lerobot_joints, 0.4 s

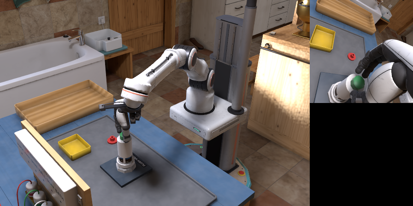R joints -24 45 45 -94 156 64, 662 145 194, 1 0 -100, -40 -92 0, 44, tips 21 33 176, 34 99 178, 9 99 178, -14 57 93, -31 55 84. Torso joints 373. Base. Camera 1261 1040 972, -56 -66 -51, -76 65 0
{"j1.pos": -23.5, "j2.pos": 45.0, "j3.pos": 44.8, "j4.pos": -94.5, "j5.pos": 156.1, "j6.pos": 64.0, "grip.pos": 32, "thumb_x.pos": 21.3, "thumb_y.pos": 33.4, "thumb_z.pos": 176.4, "index_x.pos": 33.5, "index_y.pos": 99.2, "index_z.pos": 178.3, "middle_x.pos": 9.1, "middle_y.pos": 98.9, "middle_z.pos": 178.1, "ring_x.pos": -13.8, "ring_y.pos": 57.5, "ring_z.pos": 93.4, "little_x.pos": -30.5, "little_y.pos": 55.3, "little_z.pos": 84.4, "t1.pos": 373.5, "forward.pos": 0.0, "left.pos": 0.0, "turn_left.pos": 0.0}

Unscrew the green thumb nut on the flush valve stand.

{"j1.pos": -23.1, "j2.pos": 46.6, "j3.pos": 42.4, "j4.pos": -99.1, "j5.pos": 162.3, "j6.pos": 60.1, "grip.pos": 31, "thumb_x.pos": 21.3, "thumb_y.pos": 35.0, "thumb_z.pos": 176.4, "index_x.pos": 33.5, "index_y.pos": 97.2, "index_z.pos": 178.3, "middle_x.pos": 9.1, "middle_y.pos": 96.9, "middle_z.pos": 178.1, "ring_x.pos": -14.2, "ring_y.pos": 57.5, "ring_z.pos": 93.2, "little_x.pos": -30.2, "little_y.pos": 55.3, "little_z.pos": 84.3, "t1.pos": 373.5, "forward.pos": -0.2, "left.pos": -0.1, "turn_left.pos": 0.0}
